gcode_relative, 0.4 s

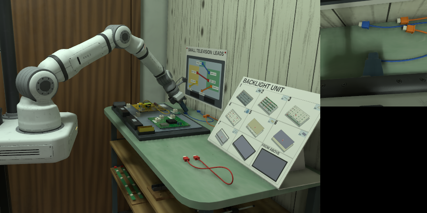R 714 453 25, 57 13 -81, 23 -97 1, 0. Base. Camera 330 -1092 426, 15 96 -24, 99 -15 2

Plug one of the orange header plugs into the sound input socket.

G91 G1 X14.1 Y-16.6 Z15.3
